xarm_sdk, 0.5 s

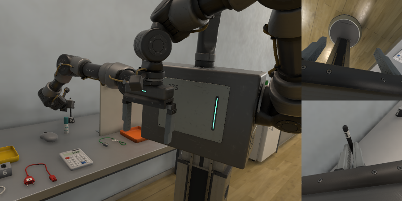R -140 -917 117, -80 -49 -34, -53 85 0, 8. L 314 -39 305, 0 0 -100, 0 -100 0, 110. Base. Camera 745 230 503, -83 -51 -23, -53 84 7
right.set_servo_cartesian([-139.9, -916.7, 117.2, 179.5, -69.9, -147.7])
right.set_gripper_position(61)
left.set_servo_cartesian([314.4, -39.0, 304.5, -180.0, 0.0, 0.0])
left.set_gripper_position(850)
base.move(0.0, 0.0, 0.0)

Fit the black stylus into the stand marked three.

right.set_servo_cartesian([-139.3, -916.5, 105.0, 179.7, -69.9, -147.9])
right.set_gripper_position(0)
left.set_servo_cartesian([314.5, -38.8, 304.5, -180.0, 0.0, 0.0])
